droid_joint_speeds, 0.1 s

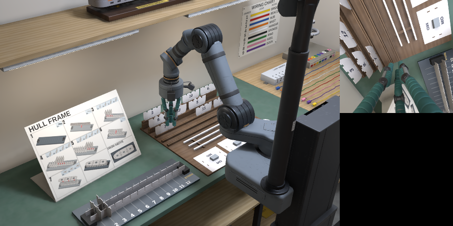R joints -31 32 28 109 -13 51 -123, 544 78 125, 0 0 -100, -94 -33 0, 18. Torso joints 808. Base. Camera -616 1095 1125, 64 -56 -53, -65 -76 1

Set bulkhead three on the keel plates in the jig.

[0.34, -0.28, 0.58, -1.19, -0.18, 0.71, 0.30, 0.86, -0.002, 0.000, 0.000, 0.00]
